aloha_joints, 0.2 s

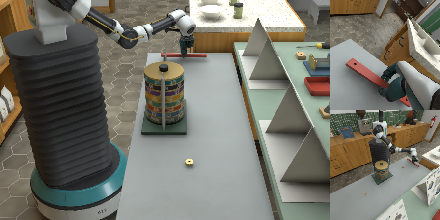R joints 45 -2 60 28 -80 -54, 624 -123 38, 0 0 -100, 56 83 0, 19, tips 15 29 124, 23 63 125, 7 63 125, -10 42 56, -22 42 51. Torso joints 330. Base. Camera -425 -1685 878, 43 73 -54, 85 -52 -2
[0.780, -0.037, 1.040, 0.493, -1.390, -0.949, 0.20, 0.015, 0.029, 0.124, 0.023, 0.063, 0.125, 0.007, 0.063, 0.125, -0.010, 0.042, 0.056, -0.022, 0.042, 0.051, 0.330, 0.000, 0.000, 0.000]

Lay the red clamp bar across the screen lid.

[0.782, -0.037, 1.022, 0.493, -1.387, -0.950, 0.05, 0.016, 0.048, 0.119, 0.023, 0.054, 0.122, 0.006, 0.054, 0.122, -0.010, 0.042, 0.056, -0.021, 0.042, 0.051, 0.353, 0.000, 0.000, 0.000]
